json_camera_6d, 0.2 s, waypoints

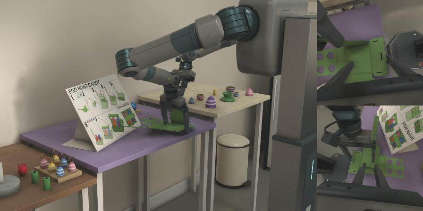R 85 -24 2126, -30 93 -20, -72 -9 68, 33. L 88 101 2069, 14 87 48, 73 23 -64, 128. Base. Camera 661, 0 -97 -26
{"right": {"position": [0.085, -0.024, 2.126], "rotation": [-0.622, -0.346, -0.703, -0.725, -0.087, 0.684], "gripper": 0.033}, "left": {"position": [0.088, 0.101, 2.069], "rotation": [0.667, -0.441, 0.600, 0.731, 0.235, -0.640], "gripper": 0.128}, "base": [0.000, 0.000, 0.000]}

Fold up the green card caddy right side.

{"right": {"position": [0.093, -0.018, 2.119], "rotation": [-0.594, -0.338, -0.730, -0.731, -0.151, 0.666], "gripper": 0.024}, "left": {"position": [0.079, 0.074, 2.072], "rotation": [0.665, -0.440, 0.604, 0.734, 0.231, -0.639], "gripper": 0.128}, "base": [0.000, 0.000, 0.000]}
